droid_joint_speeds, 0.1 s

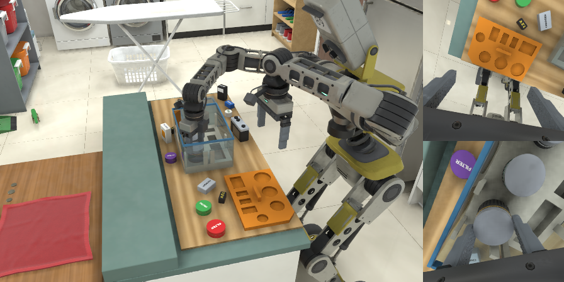R joints 96 33 -96 81 -85 88 103, 517 -165 91, 0 0 -100, -82 -57 0, 56. L joints 130 33 -101 99 -55 96 -115, 387 117 283, 0 0 -100, 0 -100 0, 110. Torso joints 309. Base. Camera 864 890 871, -30 -77 -56, -93 37 -2

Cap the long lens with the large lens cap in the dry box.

[-0.01, 0.00, 0.00, 0.01, 0.00, -0.01, 0.00, 0.60, 0.00, 0.00, 0.00, 0.00, 0.00, 0.00, 0.00, 0.00, -0.001, 0.000, 0.000, 0.00]
